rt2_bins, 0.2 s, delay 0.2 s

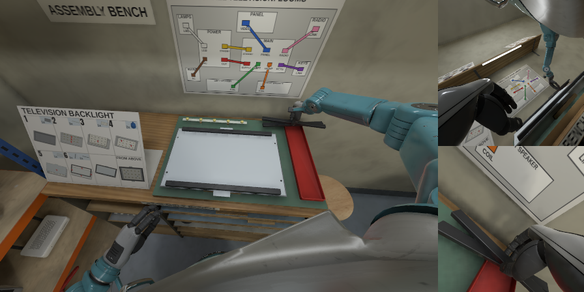R 543 -563 67, 0 -1 -100, 87 -50 0, 14, tips 16 31 124, 22 60 126, 4 60 126. L 302 99 112, 56 -66 -50, -33 38 -87, 20, tips 15 -29 124, 21 -64 125, 4 -64 125. Base. Head -20 52. Camera 113 -26 620, 58 -21 -79, -34 -94 0

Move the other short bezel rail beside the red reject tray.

0 128 128 128 128 128 128 209 128 125 128 129 131 129 128 130 128 128 128 128 128 128 128 201 128 128 128 128 128 128 128 128 128 128 128 128 128 128
